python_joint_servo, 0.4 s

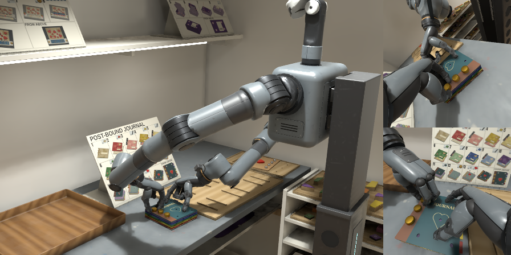R joints 37 12 -88 83 -10 -60 132, 449 182 46, 9 51 -85, 97 -23 -4, 55, tips 19 -3 123, 28 93 125, 6 44 74, -13 41 65. L joints 46 58 -82 58 -43 66 57, 490 263 48, -2 -5 -100, 30 95 -6, 16, tips 12 -31 122, 25 -63 123, 6 -65 122, -13 -41 59. Torso joints 777. Base. Camera -516 1480 806, 55 -79 -27, -82 -58 3
right.servo_j([0.644, 0.206, -1.542, 1.443, -0.177, -1.046, 2.312])
right.gripper.move(0.055)
right.move_thumb(0.019, -0.003, 0.123)
right.move_index(0.028, 0.093, 0.125)
right.move_middle(0.006, 0.044, 0.074)
right.move_ring(-0.013, 0.041, 0.065)
left.servo_j([0.802, 1.007, -1.439, 1.021, -0.759, 1.149, 0.987])
left.gripper.move(0.016)
left.move_thumb(0.012, -0.031, 0.122)
left.move_index(0.025, -0.063, 0.123)
left.move_middle(0.006, -0.065, 0.122)
left.move_ring(-0.013, -0.041, 0.059)
torso.move(0.777)
base.move(0.000, 0.000, 0.000)

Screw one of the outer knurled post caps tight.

right.servo_j([0.644, 0.195, -1.547, 1.414, -0.173, -1.039, 2.314])
right.gripper.move(0.052)
right.move_thumb(0.016, -0.001, 0.124)
right.move_index(0.027, 0.093, 0.125)
right.move_ring(-0.013, 0.041, 0.066)
left.servo_j([0.799, 0.995, -1.444, 1.005, -0.761, 1.145, 0.983])
left.gripper.move(0.036)
left.move_thumb(0.017, -0.024, 0.124)
left.move_index(0.026, -0.080, 0.125)
left.move_middle(0.006, -0.072, 0.125)
left.move_ring(-0.013, -0.040, 0.066)
base.move(0.000, 0.000, 0.001)
